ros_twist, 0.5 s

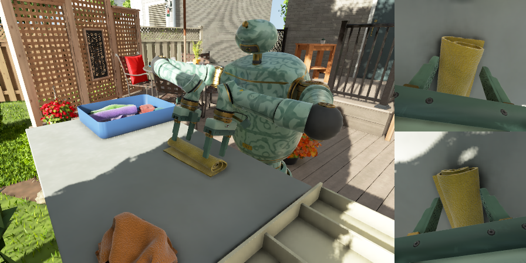R 503 -66 853, 28 -1 -96, -95 -10 -28, 66. L 492 114 853, 26 1 -96, 96 3 26, 71. Base. Camera 975 620 1232, -58 -72 -39, -78 62 1

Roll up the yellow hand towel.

right_twist: {linear: {x: -0.006, y: 0.000, z: -0.055}, angular: {x: 0.00, y: -0.04, z: 0.00}}
right_gripper: {position: 0.058}
left_twist: {linear: {x: -0.007, y: -0.002, z: -0.058}, angular: {x: 0.01, y: -0.03, z: 0.00}}
left_gripper: {position: 0.063}
cmd_vel: {linear: {x: 0.000, y: 0.000}, angular: {z: 0.000}}
